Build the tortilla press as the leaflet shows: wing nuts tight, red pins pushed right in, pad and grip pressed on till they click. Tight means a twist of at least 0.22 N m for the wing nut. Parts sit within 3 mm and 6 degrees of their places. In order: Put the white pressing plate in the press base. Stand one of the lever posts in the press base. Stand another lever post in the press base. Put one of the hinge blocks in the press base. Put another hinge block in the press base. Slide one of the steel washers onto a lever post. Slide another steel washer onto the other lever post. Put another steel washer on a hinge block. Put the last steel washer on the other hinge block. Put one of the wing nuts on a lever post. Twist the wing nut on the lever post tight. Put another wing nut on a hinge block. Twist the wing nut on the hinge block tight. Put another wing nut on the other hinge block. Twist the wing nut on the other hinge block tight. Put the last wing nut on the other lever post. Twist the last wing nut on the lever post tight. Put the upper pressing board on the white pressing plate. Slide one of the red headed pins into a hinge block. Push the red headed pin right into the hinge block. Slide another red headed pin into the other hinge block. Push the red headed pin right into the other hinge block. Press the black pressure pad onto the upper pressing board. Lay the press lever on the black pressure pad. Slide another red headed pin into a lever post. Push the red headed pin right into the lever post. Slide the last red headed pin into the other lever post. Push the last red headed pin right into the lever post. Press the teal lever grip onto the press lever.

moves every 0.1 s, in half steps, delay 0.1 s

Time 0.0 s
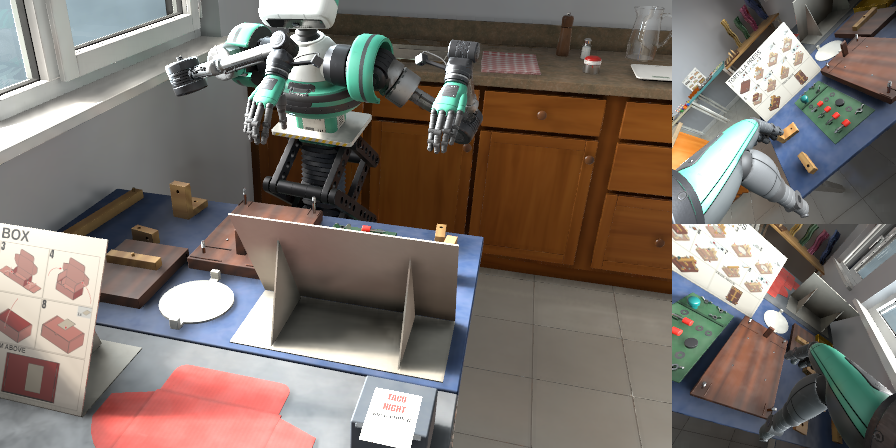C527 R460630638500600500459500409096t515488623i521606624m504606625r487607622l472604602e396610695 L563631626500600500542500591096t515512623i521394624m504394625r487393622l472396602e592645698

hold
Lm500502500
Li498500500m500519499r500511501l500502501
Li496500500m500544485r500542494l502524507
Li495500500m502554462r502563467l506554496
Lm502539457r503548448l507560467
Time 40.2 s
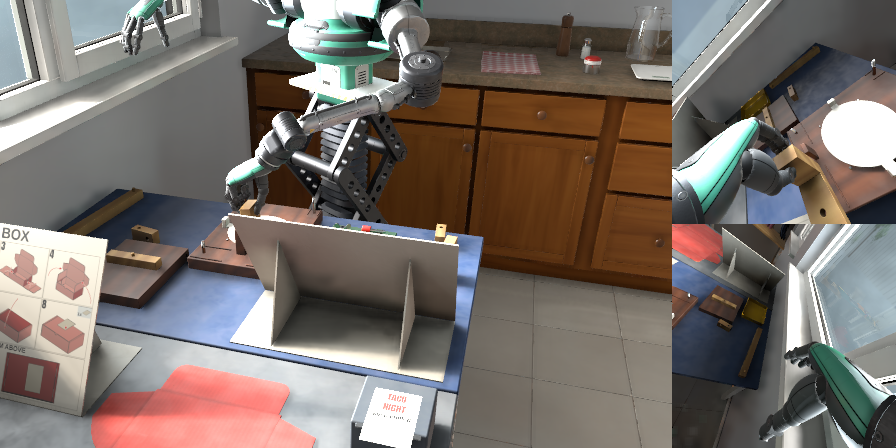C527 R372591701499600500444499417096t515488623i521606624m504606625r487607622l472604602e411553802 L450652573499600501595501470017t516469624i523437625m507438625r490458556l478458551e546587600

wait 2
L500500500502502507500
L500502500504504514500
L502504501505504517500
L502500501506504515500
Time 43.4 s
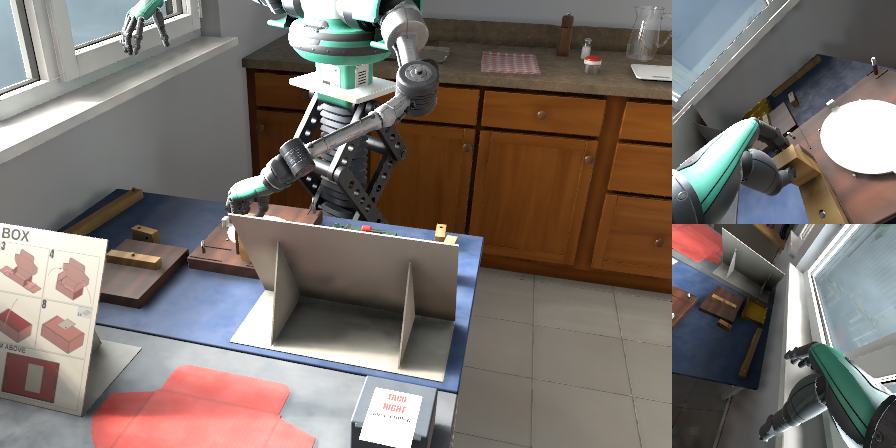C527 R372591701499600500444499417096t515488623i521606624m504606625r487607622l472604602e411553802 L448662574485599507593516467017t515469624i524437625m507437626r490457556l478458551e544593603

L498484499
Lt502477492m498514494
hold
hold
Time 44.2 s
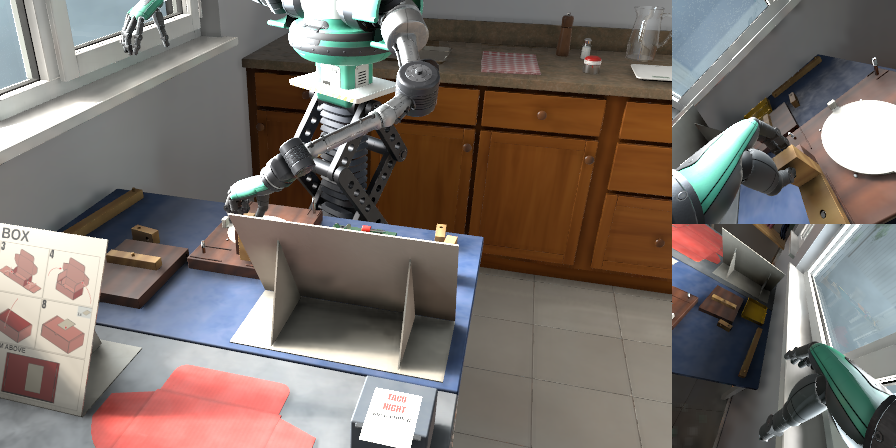C527 R372591701499600500444499417096t515488623i521606624m504606625r487607622l472604602e411553802 L448661574485599507593516467017t515469624i524437625m505438626r490457556l478458551e545593602

L500508500
L500510500499498497500
L500510500
L500508500
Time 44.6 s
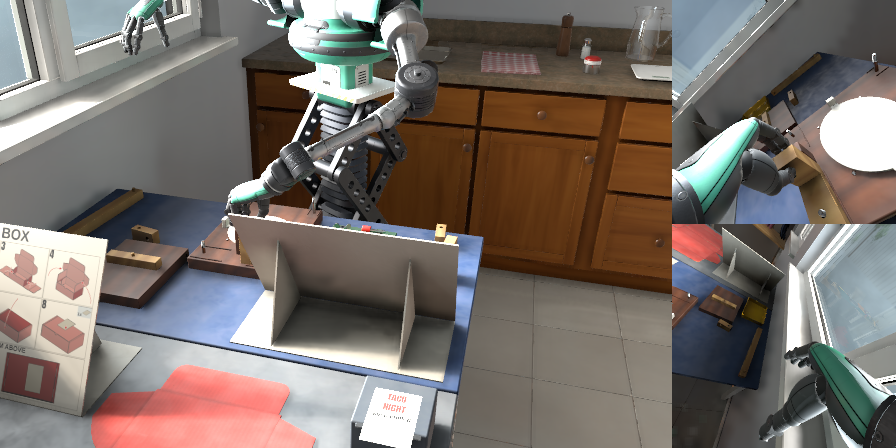C527 R372591701499600500444499417096t515488623i521606624m504606625r487607622l472604602e411553802 L448663574486599506594515468017t515469624i524437625m505438626r490457556l478458551e544594603

hold
hold
hold
hold
hold
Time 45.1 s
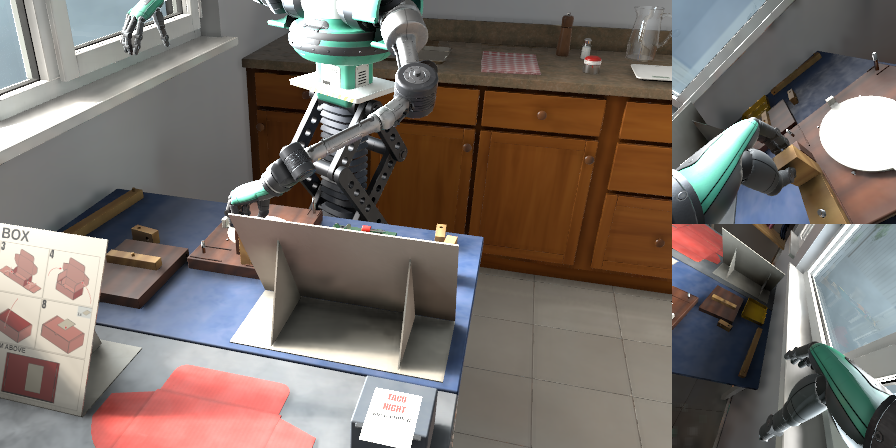C527 R372591701499600500444499417096t515488623i521606624m504606625r487607622l472604602e411553802 L448663574486599506594515468017t515469624i524437625m505438626r490457556l478458551e544594603

hold
L500500500
hold
hold
hold
L500498500
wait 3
L500500500t502484495i498509497m500509496
Lt500495499i500503499m500503499
Lt500501500i500499500m500499500
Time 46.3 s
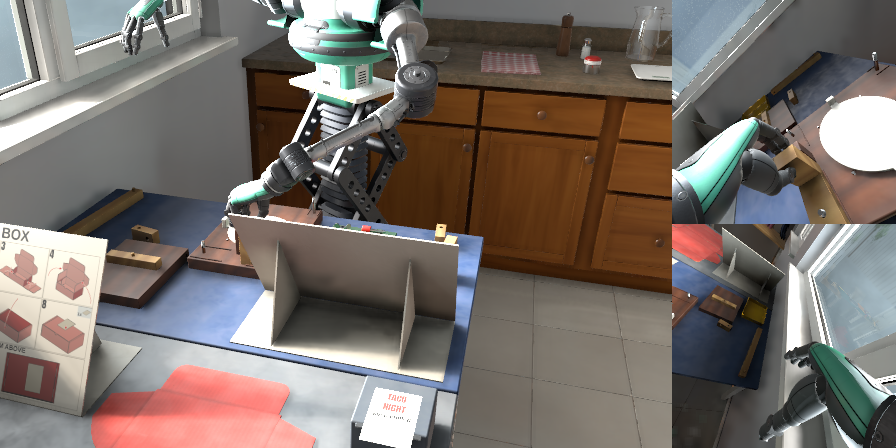C527 R372591701499600500444499417096t515488623i521606624m504606625r487607622l472604602e411553802 L448663574486599506594515468017t515470624i524437625m505438626r490457556l478458551e544594603

Lt500501500i500498500
Lt500501500i500498500m500498500
Lt500501500i500498500m500498500
Lt500505500i500494500m500493500r500501502l500501501
Lt500507500i500495500r500502504l500502504
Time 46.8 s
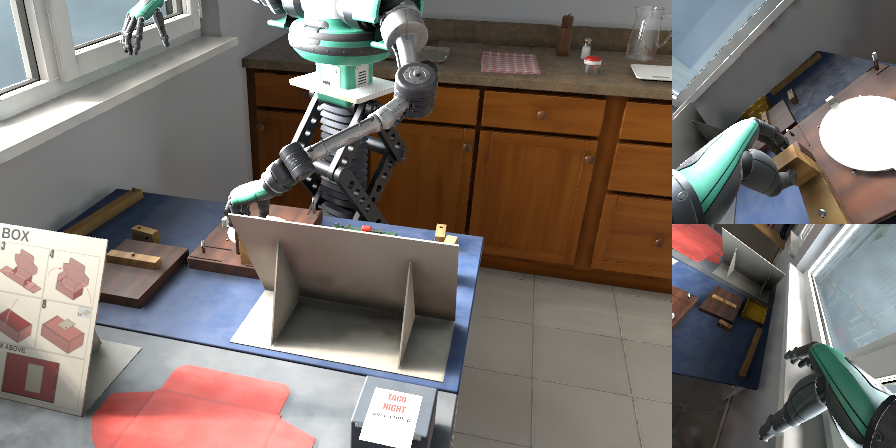C527 R372591701499600500444499417096t515488623i521606624m504606625r487607622l472604602e411553802 L448663574486599506594515468026t515474624i524433625m505433626r490458556l478458551e544594603

Lt500504500l501503504
Lm501499499r500501506l501501505
L502494501t500499500
L504474501r500500504l500500502
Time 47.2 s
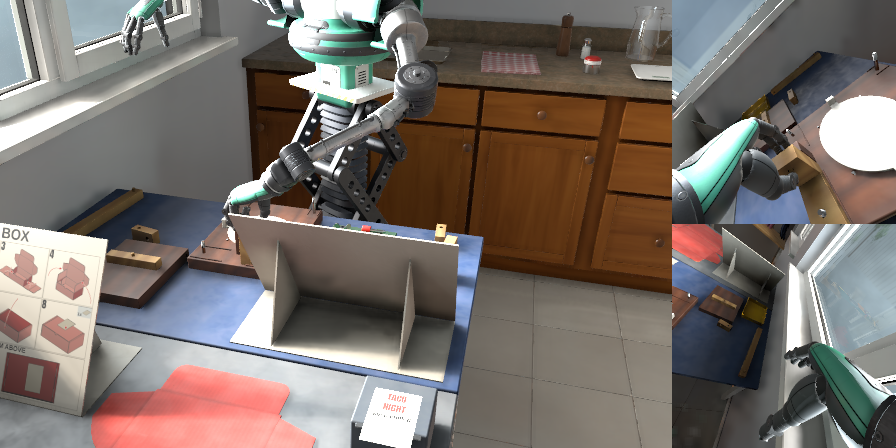C527 R372591701499600500444499417096t515488623i521606624m504606625r487607622l472604602e411553802 L448663574486599506594515468033t515478624i524429625m506429625r490460563l479461557e544594603

L513454505l500500502
L543446517500502500500r500500502
L574452530499502497500t500503500i500497500m500497500l501500502
L600470535499502496500
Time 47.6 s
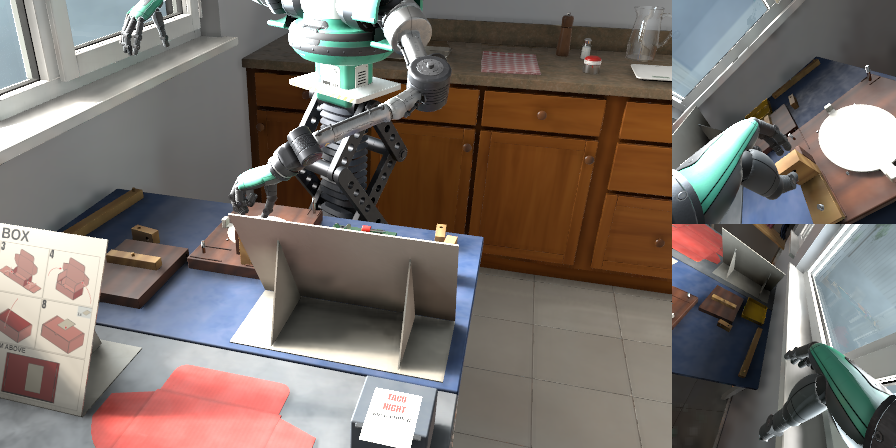C527 R372591701499600500444500417096t515488623i521606624m504606625r487607622l472604602e411553802 L457653577487599505593514467034t515478624i524429625m506429625r490460565l478461559e556587602

L615488536499504496500
L620500531501504496500
L621502525501502496500
L623504517499502496500
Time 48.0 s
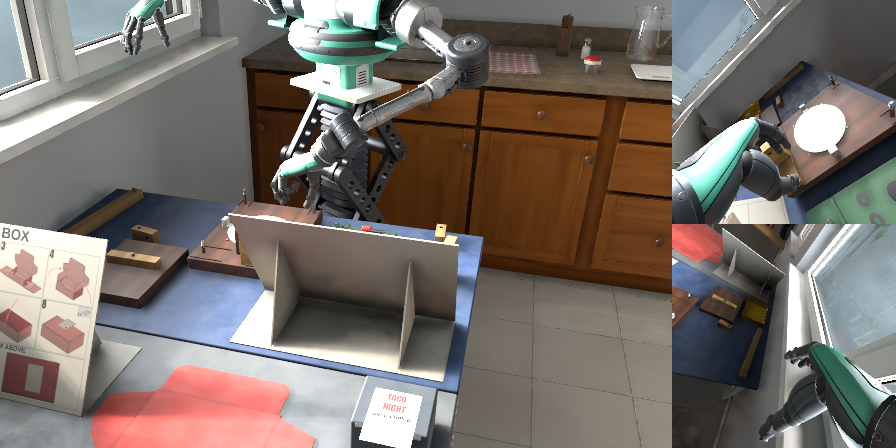C527 R372591701499600500444499417096t515488623i521606624m504606625r487607622l472604602e411553802 L482651584489599504593512466039t515480624i524426625m506426625r490460566l479461559e576574608

L623502511500504494500
L624502503
L625504495499504496500
L625504486499504496500
